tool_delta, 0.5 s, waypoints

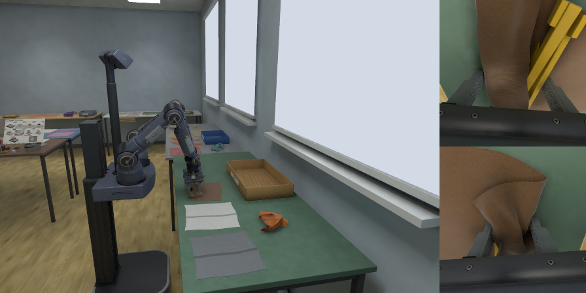R -153 669 1501, 2 99 16, -98 5 -18, 51. L -168 671 1584, 10 95 -28, 98 -5 18, 86. Base. Camera 688, 0 25 97, 100 0 0

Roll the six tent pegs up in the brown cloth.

R500500500500501500495 L500500501500501500492 B500500499
